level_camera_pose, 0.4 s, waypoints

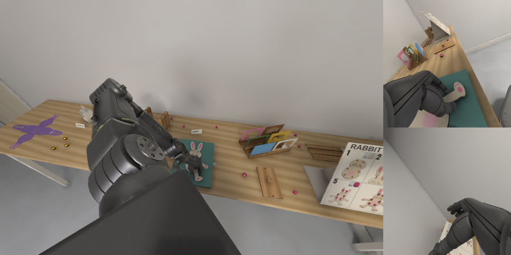R 561 123 -39, 27 21 94, 96 -5 -27, 81, tips 13 -10 103, 18 89 104, 3 90 105, -11 90 102, -24 88 86. L 21 643 298, 4 97 -24, -99 0 -17, 9, tips 13 -25 104, 12 -56 105, 6 -38 53, -8 -36 47, -18 -35 43. Base. Head 56 46. Camera 670, 0 72 69, 100 0 0
R640531240527521594596495473081t500500500i500500500m500500500r500500500l500500500 L505661325504597476401500483009t500500500i500500500m500500500r500500500l500500500 B500500500 E500500

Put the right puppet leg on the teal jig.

L505661325504597476401500483017t500506500i500496499 E499500
